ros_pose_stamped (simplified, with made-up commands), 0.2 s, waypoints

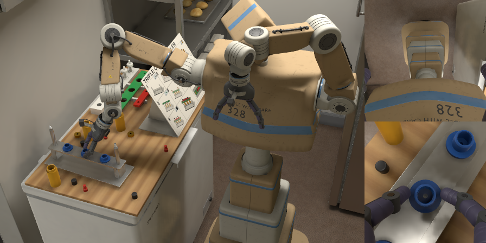R 253 -637 107, 27 -50 -82, -87 -49 1, 35, tips 0 -26 146, 0 26 147. L 284 -9 434, 0 0 -100, 0 -100 0, 126, tips 0 75 146, 0 -74 147. Base. Camera 1434 300 1390, -72 -31 -63, -36 93 -5
right_pose: {position: {x: 0.2528, y: -0.6367, z: 0.1066}, orientation: {x: 0.825, y: -0.480, z: 0.255, w: 0.156}}
right_gripper: {position: 0.0347}
right_thumb: {thumb_x: 0.0000, thumb_y: -0.0257, thumb_z: 0.1460}
right_index: {index_x: 0.0000, index_y: 0.0256, index_z: 0.1466}
left_pose: {position: {x: 0.2840, y: -0.0093, z: 0.4344}, orientation: {x: -1.000, y: 0.000, z: 0.001, w: 0.001}}
left_gripper: {position: 0.1261}
left_thumb: {thumb_x: 0.0000, thumb_y: 0.0746, thumb_z: 0.1460}
left_index: {index_x: 0.0000, index_y: -0.0741, index_z: 0.1465}
base: {forward: 0.0000, left: 0.0000, turn_left: 0.000}

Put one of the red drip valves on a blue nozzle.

right_pose: {position: {x: 0.2533, y: -0.6372, z: 0.1156}, orientation: {x: 0.825, y: -0.480, z: 0.255, w: 0.156}}
right_gripper: {position: 0.0368}
right_thumb: {thumb_x: 0.0000, thumb_y: -0.0277, thumb_z: 0.1460}
right_index: {index_x: 0.0000, index_y: 0.0276, index_z: 0.1466}
left_pose: {position: {x: 0.2841, y: -0.0096, z: 0.4344}, orientation: {x: -1.000, y: 0.000, z: 0.001, w: 0.001}}
base: {forward: -0.0001, left: 0.0000, turn_left: 0.000}
